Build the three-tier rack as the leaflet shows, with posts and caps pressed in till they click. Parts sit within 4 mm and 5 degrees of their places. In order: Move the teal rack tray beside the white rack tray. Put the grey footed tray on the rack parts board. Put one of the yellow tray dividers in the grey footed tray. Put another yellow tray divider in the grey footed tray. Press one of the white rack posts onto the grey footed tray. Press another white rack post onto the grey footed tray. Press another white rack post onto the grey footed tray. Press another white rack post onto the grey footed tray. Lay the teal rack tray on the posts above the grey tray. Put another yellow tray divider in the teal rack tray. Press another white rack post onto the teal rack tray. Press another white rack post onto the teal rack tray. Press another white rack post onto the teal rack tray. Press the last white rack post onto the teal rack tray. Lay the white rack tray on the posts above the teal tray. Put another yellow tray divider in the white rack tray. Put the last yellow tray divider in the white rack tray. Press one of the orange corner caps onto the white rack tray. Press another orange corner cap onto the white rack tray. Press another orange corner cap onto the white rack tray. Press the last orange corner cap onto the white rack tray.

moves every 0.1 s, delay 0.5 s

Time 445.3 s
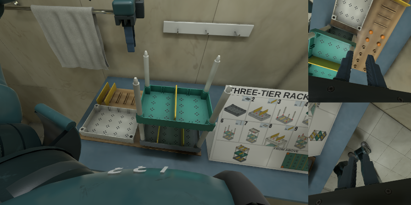C548 R603580260500600500559501419014e633523191 L485553353500600501499499600026e419513321 E529547

L487558504501504500500e496514499
L488557501501504500500
L489553498500503500500
L491547496500502500500
L494538494
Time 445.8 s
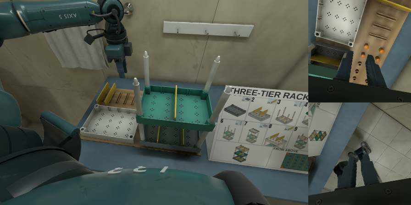C548 R603580260500600500559501419014e633523191 L472587360500600500509500600026e410529319 E529547

L497528494
L498520494
L499510497
L500503499
hold
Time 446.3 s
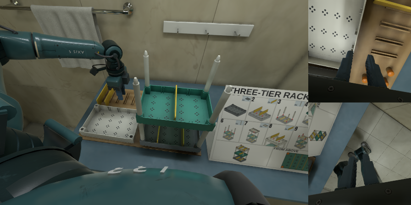C548 R603579260500600500559501419014e633522191 L467616360499600500515500599026e409535319 E529547

hold
L500506500500501500500
L500513500500501500489
L500518500
L500520500
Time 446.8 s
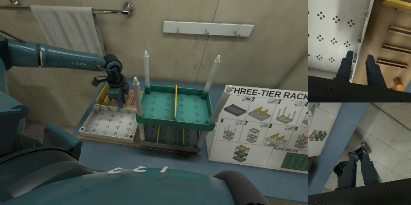C548 R603579260500600500559501419014e633523191 L466623358499600501515499599026e409537319 E529547

L500519500
L500515500
L500508500
hold
L500500500
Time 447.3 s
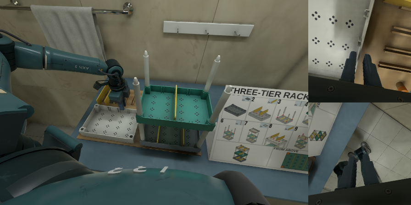C548 R603579260500600500559501419014e633523191 L466629358499600501516499599015e411538321 E529547

L500500500500500500485
hold
hold
hold
hold
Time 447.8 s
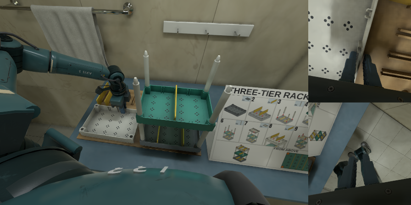C548 R603579260500600500559501419014e633523191 L466634358499600501516499599015e413540322 E529547

hold
L500491500
L500481500
L500472501500500500500
L500464501
L500453502
L500445504
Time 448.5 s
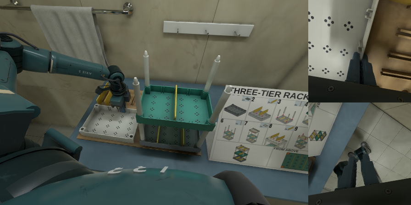C548 R603579260500600500559501419014e633523191 L466634358499600501516499599003e413540322 E529547

L500441504
L500440504
L500438505
L501438505e502485500
L501438504e504482501
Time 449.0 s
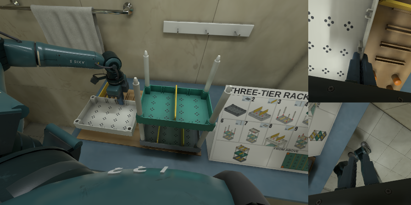C548 R603579260500600500559500419014e633523191 L466617358500600502516499599003e408536318 E529547

L501439504500499501500e508480503
L500440504
L502439504
L509441501
L518444497
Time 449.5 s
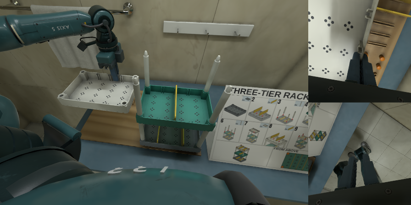C548 R603580260500600500559500419014e633522191 L466580361500600501516499599003e406528316 E529547

L531457489e525471506
L542471483e528468504
L549486479500499500500e529475505
L554497475e531482507
L552505474499500500500e532487508
